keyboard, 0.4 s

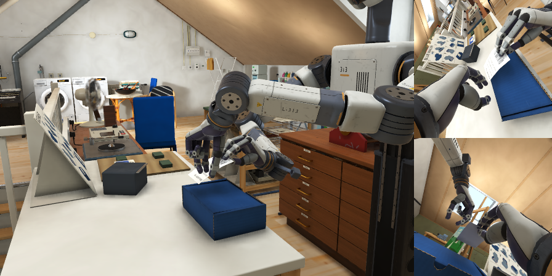R 45 265 939, -85 18 -50, -14 -98 -12, 0, tips 15 41 123, 23 51 125, 6 51 124, -10 43 56, -22 42 51. L -5 263 828, -9 99 -4, 52 1 -85, 25, tips 15 -27 124, 24 -67 125, 6 -67 125, -10 -40 66, -22 -39 59. Base. Camera 1264, -1 22 98, 100 3 0

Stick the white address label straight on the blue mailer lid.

R> d13 f43 s13 i3 l6
